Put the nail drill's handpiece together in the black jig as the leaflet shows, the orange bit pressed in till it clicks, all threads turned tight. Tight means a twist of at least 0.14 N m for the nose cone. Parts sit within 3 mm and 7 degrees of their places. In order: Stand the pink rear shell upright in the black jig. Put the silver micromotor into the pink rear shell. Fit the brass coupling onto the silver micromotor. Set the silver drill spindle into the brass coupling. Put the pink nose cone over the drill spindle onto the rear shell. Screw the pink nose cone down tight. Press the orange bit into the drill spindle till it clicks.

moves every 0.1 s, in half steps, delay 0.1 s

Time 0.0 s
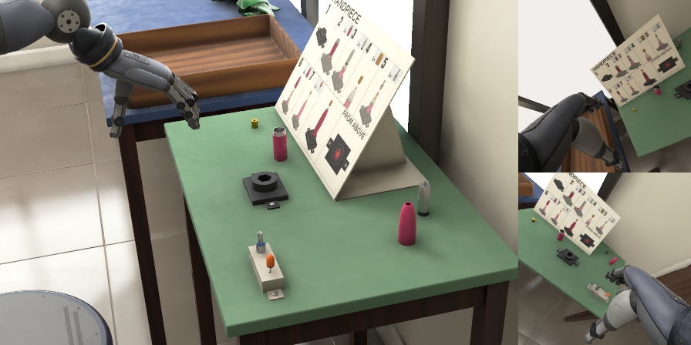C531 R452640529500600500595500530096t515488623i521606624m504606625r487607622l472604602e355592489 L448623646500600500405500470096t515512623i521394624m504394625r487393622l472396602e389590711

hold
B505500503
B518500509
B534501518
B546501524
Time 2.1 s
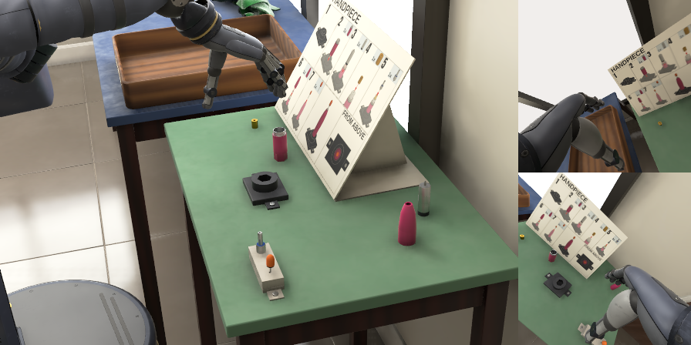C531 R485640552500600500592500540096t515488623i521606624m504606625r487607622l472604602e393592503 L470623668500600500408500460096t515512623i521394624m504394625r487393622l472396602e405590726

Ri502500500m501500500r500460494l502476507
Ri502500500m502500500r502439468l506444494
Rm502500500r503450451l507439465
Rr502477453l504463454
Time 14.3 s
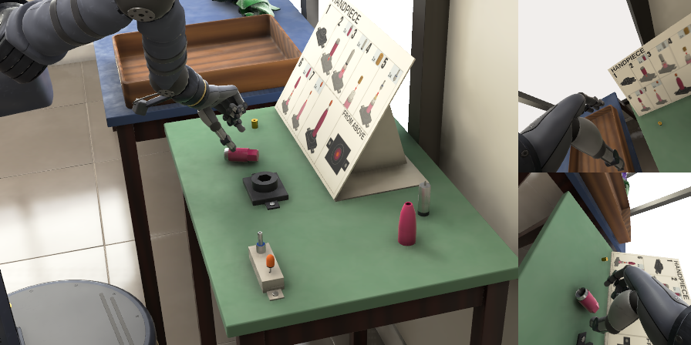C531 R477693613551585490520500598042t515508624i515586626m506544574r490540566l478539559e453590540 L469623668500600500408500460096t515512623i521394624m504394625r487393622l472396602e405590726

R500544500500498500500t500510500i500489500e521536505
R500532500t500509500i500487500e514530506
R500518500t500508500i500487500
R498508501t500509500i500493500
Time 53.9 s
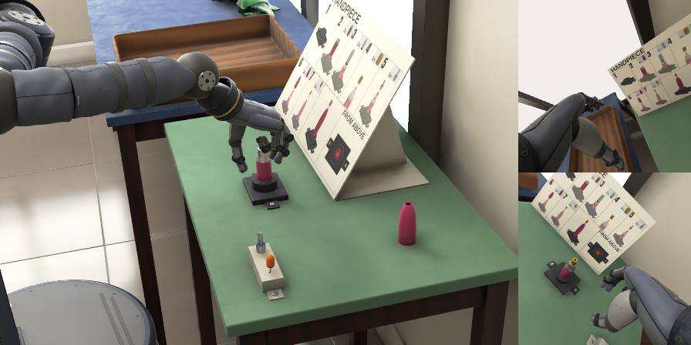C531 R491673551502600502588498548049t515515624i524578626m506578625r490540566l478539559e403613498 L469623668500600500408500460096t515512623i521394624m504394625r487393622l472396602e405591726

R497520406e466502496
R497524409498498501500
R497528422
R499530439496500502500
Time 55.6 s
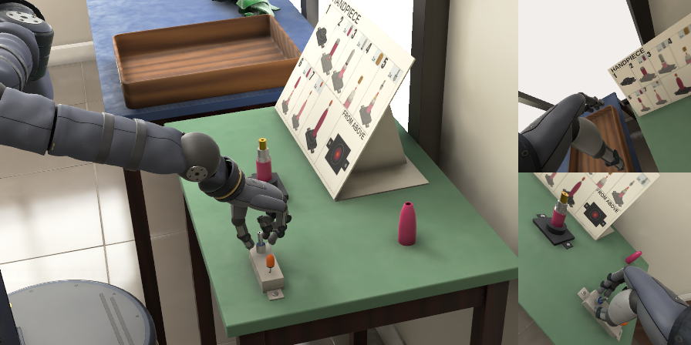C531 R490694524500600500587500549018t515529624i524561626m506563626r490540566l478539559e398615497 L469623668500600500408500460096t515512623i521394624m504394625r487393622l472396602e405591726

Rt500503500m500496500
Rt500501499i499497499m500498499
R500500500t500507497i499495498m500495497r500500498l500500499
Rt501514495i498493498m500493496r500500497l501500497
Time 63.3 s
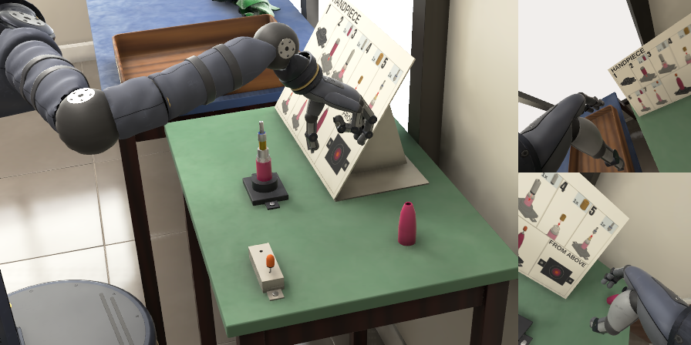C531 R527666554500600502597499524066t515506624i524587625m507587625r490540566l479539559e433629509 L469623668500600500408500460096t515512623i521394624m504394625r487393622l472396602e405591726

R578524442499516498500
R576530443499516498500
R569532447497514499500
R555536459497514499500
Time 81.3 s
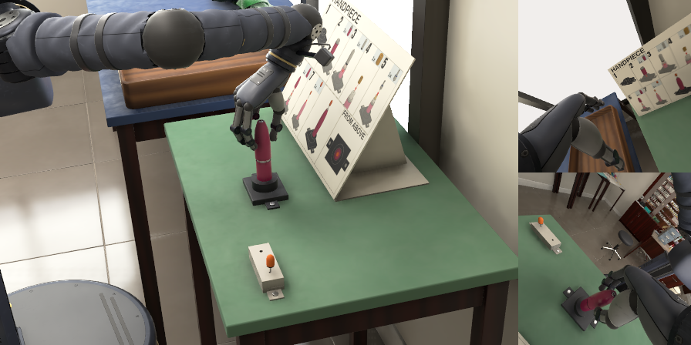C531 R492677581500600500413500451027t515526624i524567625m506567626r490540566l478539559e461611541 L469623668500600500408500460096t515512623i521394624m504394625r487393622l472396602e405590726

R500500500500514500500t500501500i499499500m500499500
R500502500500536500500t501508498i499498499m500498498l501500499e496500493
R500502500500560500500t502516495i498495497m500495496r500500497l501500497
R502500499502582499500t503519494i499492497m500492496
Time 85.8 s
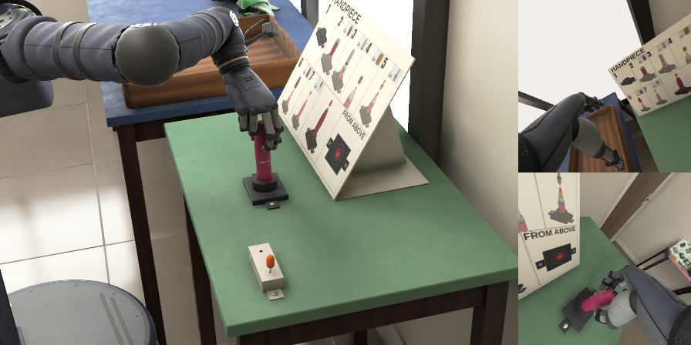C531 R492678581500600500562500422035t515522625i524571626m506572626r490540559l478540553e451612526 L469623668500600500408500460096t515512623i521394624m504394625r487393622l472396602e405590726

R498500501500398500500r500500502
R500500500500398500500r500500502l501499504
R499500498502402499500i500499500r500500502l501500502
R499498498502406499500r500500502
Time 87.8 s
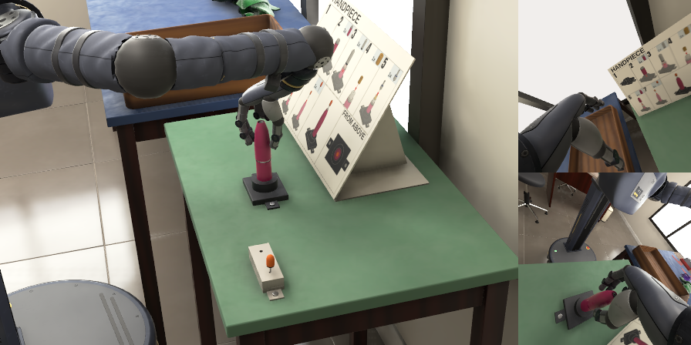C531 R492677581500600501411500545035t515522625i524571626m506572626r490540566l479539560e454616528 L469623668500600500408500460096t515512623i521394624m504394625r487393622l472396602e405590726

R500500500497398499500
R500500500499406498500e519482540
R500500500500424500500
R500498500498450501500
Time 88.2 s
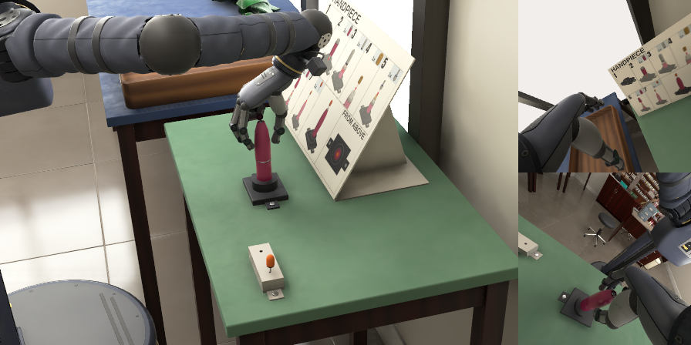C531 R492678581500600500404500472035t515522625i524571626m506572626r490540566l479539560e461612540 L469623668500600500408500460096t515512623i521394624m504394625r487393622l472396602e405590726

R500500500500478500500
R500500500500494500500
hold
hold
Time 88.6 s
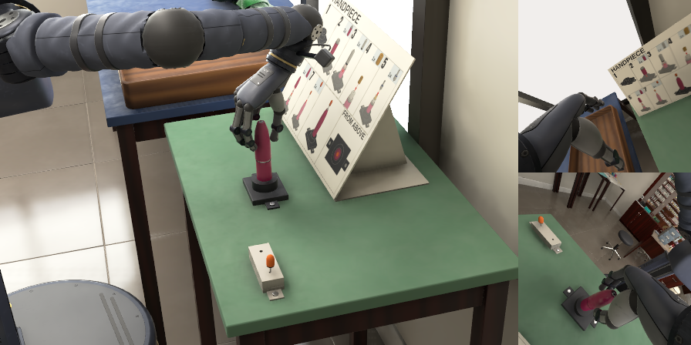C531 R492677581500600500413500450035t515522625i524571626m506572626r490540566l479539560e461611542 L469623668500600500408500460096t515512623i521394624m504394625r487393622l472396602e405590726

R500500500500502500500t500509500i500490500m501490500
R500500500500504500500t500513500i500487500m501487500
R500500500500508500500t500513499i500491499m500488499
R500500500500516500500t501505498i499498498m500501498
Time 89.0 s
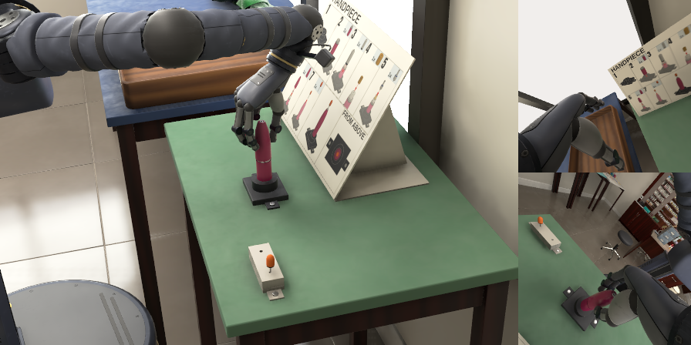C531 R492677581500600500413500451024t515526625i525565627m507565626r490540566l479539560e462611542 L469623668500600500408500460096t515512623i521394624m504394625r487393622l472396602e405590726

R500502500500536500500t502512496i498497498m499499497r500500498l500500498
R500502500499560498500t503515494i498494497m499496496r500500497e490502481
R499500498500582500500t502513496r500500497l501500497
R497500499502596499500t502514496i498489497m500493498r500500497
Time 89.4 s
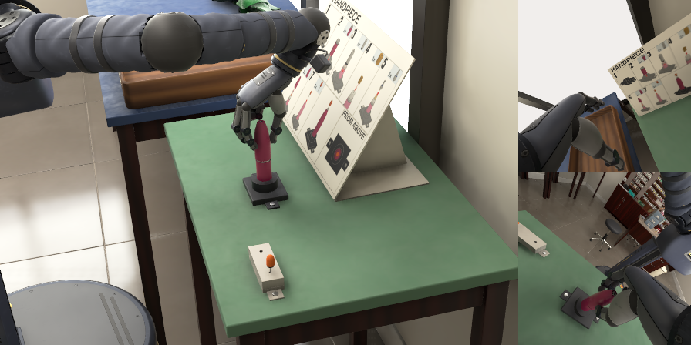C531 R492678581500600500403500477023t515528624i524566626m506566625r490540564l479539558e461612540 L470623668500600500408500460096t515512623i521394624m504394625r487393622l472396602e405590726

R498498501502600499500t502516496m500493498r500500497l501501497e465510444
R498498501500600500500t503517496m500493498r500500497
R500500500500602500500r500500497l500500498
R500500500500602500500t503518495r500501497l500500498e437512429
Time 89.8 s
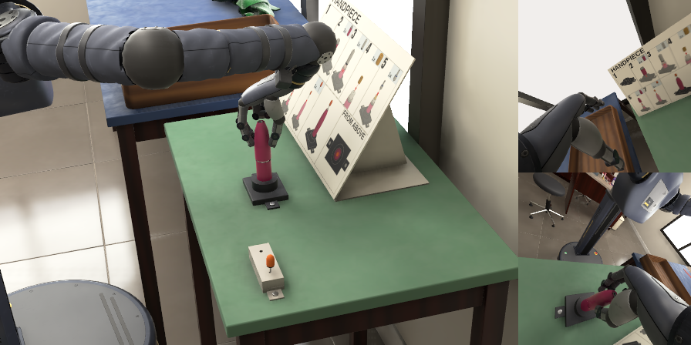C531 R492678581500600500412500548023t514527624i524565625m506564625r490540561l479540555e454614528 L469623668500600500408500461096t515512623i521394624m504394625r487393622l472396602e405590726

R499500498500602500500l500500498
R497500499502602499500
R498500501502602499500r499501498l500501498
R498500501500600500500
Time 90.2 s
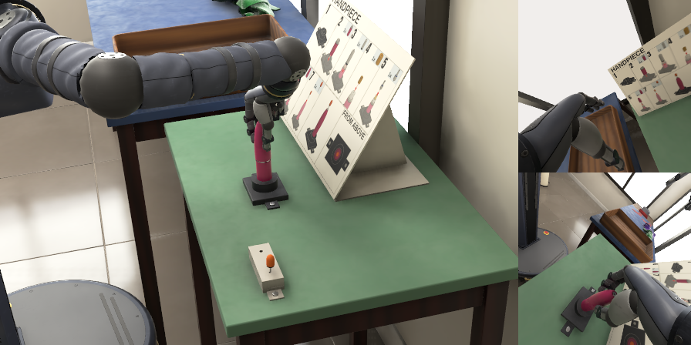C531 R492678581500600500471501596022t515528624i524565625m506564625r490541558l479540553e439619513 L469623668500600500408500460096t515512623i521394624m504394625r487393622l472396602e405590726

R498500501500594500500
R498500501500590500500r500502499l500501499
R498500501500586500500
R500500500499582498500
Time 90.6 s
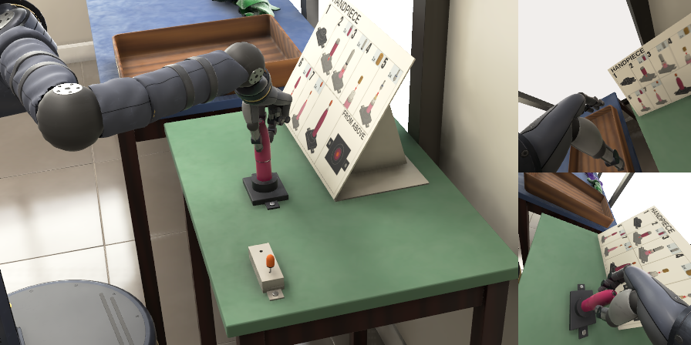C531 R492678581500600500542500591022t514528624i524565625m506564625r490542556l478541551e426625505 L469623668500600500408500460096t515512623i521394624m504394625r487393622l472396602e405590726

R500500500499582498500
R500500500498582501500
R501500502498582501500
R500500500497586499500
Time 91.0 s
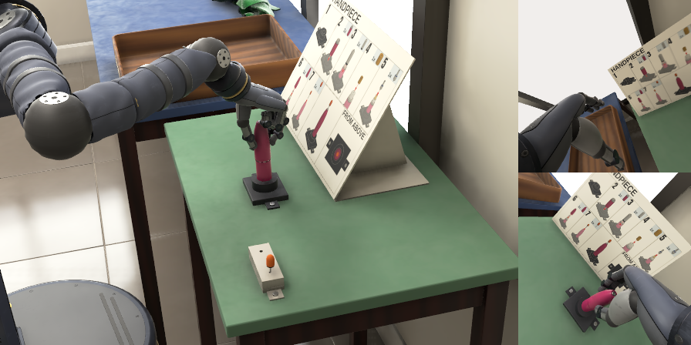C531 R492678581499600501587500550022t514528624i524565625m506565625r490543556l478542551e423626503 L469623668500600500408500460096t515512623i521394624m504394625r487393622l472396602e405590726

R500500500497594499500
R501500502497598499500e580458552
R503500501498602501500
R502500499496604502500
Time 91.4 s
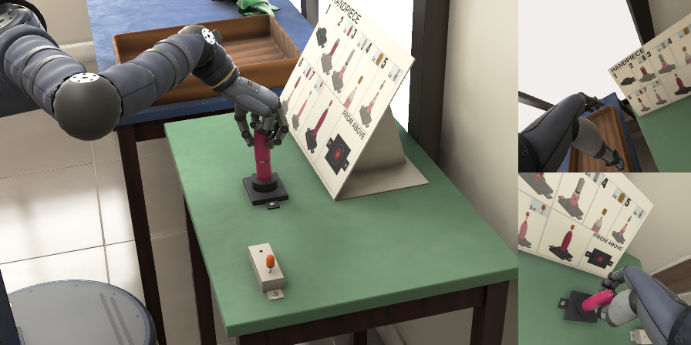C531 R491678581500600502599500484022t514528624i524565625m506565625r490543556l478542551e435621510 L469623668500600500408500460096t515512623i521394624m504394625r487393622l472396602e405590726

R500500500496602502500e583466583
R500500500496602502500e572468584
R500500500496604502500
R500500500496594502500
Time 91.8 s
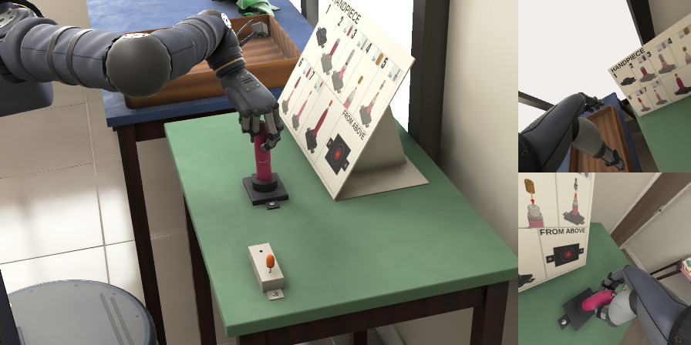C531 R492678581500600502559501419022t514528624i524565625m506565625r490543556l478542551e452613526 L469623668500600500408500460096t515512623i521394624m504394625r487393622l472396602e405590726

R501500502496578502500e532488551
R500500500498552501500
R498498501498524501500
hold
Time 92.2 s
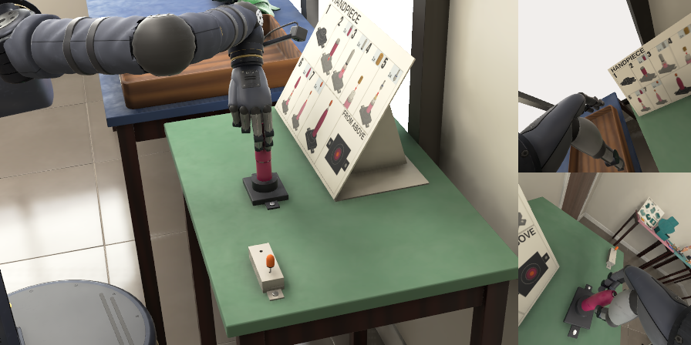C531 R492678581501600501506501400022t514528624i524565626m506565625r490543556l478542551e458611536 L469623668500600500408500460096t515512623i521394624m504394625r487393622l472396602e405590726

R501500502
hold
Rt501509498i499494499m500497499
R500500500500498500500t500499500i500499500m500499500
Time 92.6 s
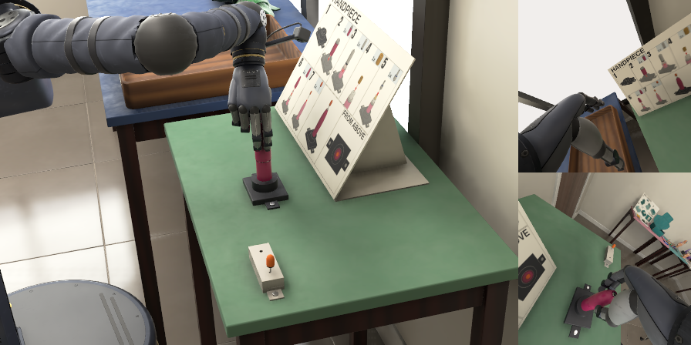C531 R492678581500600500503500400022t515528624i524565626m506565625r490543556l478542551e459611537 L469623668500600500408500460096t515512623i521394624m504394625r487393622l472396602e405590726

R500500500500494500500t500498500i500501500m500501500
R500500500500490500500t500497500i500503500m500503500
R500500500500476500500t500497500i500504500m500504500
R500500500500452500500t500497500i500504500m500504500
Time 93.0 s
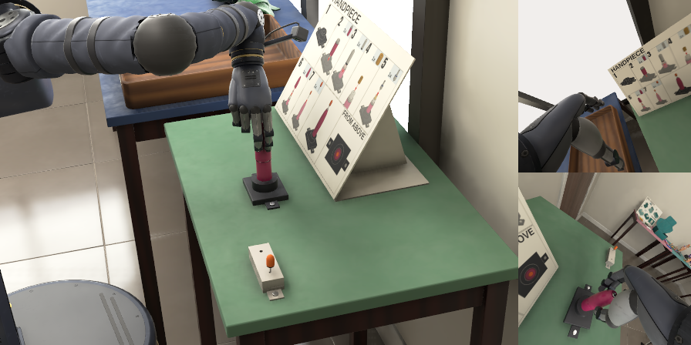C531 R492678581500600500509500400028t515525624i524568626m506567625r490543556l478542551e459611536 L469623668500600500408500460096t515512623i521394624m504394625r487393622l472396602e405590726

R500500500500428500500e474500460
R497498499500412500500r500500501l500500501
R497500499500402500500m500501500r500498504l500499503
R499500498500398500500r500499504l501497504e433522420
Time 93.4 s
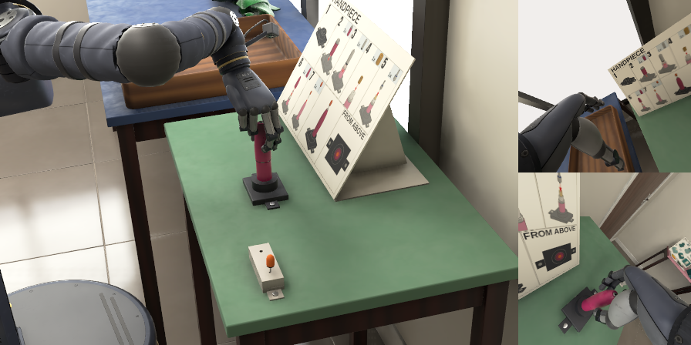C531 R492678581500600500562500421033t514523624i524571626m506570625r490543556l478542551e453612528 L469623668500600500408500460096t515512623i521394624m504394625r487393622l472396602e405590726

R500500500500398500500r500498506l500499504
R498500501502398499500r500499505l500499502
R498500501502400499500r500500504l500500502
R499498498502404499500r500500502
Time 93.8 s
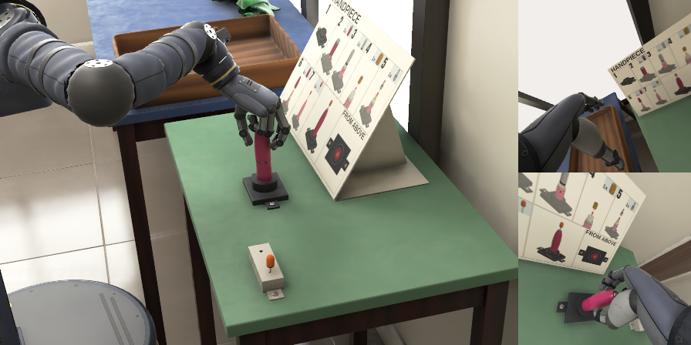C531 R492678581500600500599500487034t514522624i524571626m506571625r490540563l478539555e437619512 L469623668500600500408500460096t515512623i521394624m504394625r487393622l472396602e405590726

R501500497500408500500r500500502l501500502
R502500499500414500500
R502500499503418501500l501500502
R502498499503418501500r500500501l500500502
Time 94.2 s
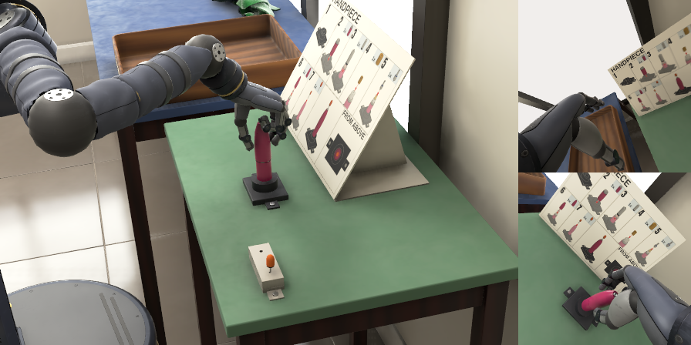C531 R491678581500600499585501552034t514522624i524571626m506571625r490540565l479539558e424626504 L469623668500600500408500460096t515512623i521394624m504394625r487393622l472396602e405590726

R500500500502418499500
R500500500500416500500
R500500500500414500500
R501500502500410500500
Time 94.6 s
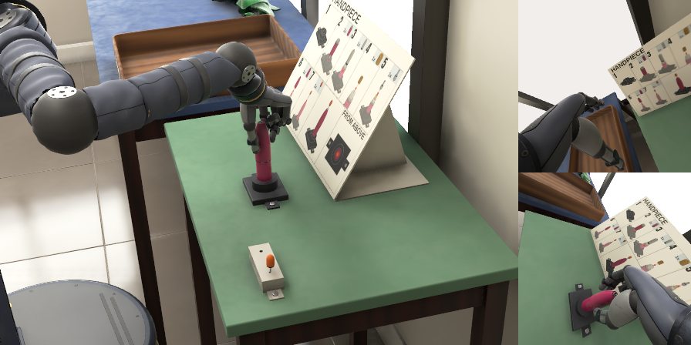C531 R492678581500600500539501592034t514522624i524571626m506571625r490540566l478539559e425625504 L469623668500600500408500460096t515512623i521394624m504394625r487393622l472396602e405590726

R501500502502404499500
R501498502502400499500e570466551
R498500501500398500500
R500498500499398498500
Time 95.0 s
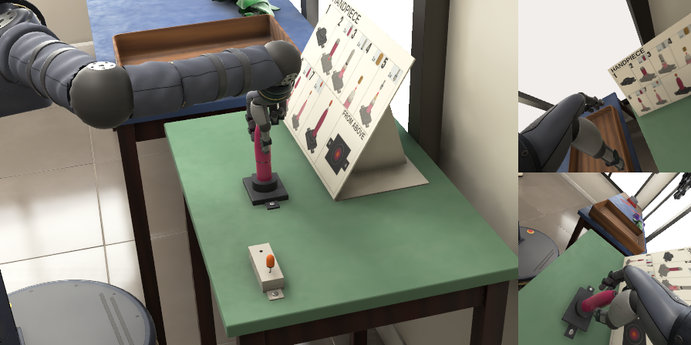C531 R492678581500600500468500595034t514522624i524571626m506571625r490540566l478539559e438620512 L469623668500600500408500460096t515512623i521394624m504394625r487393622l472396602e405590726

R498500501500398500500
R501500502500396500500e564486573
R500500500500396500500
R498500501497398499500e543482563
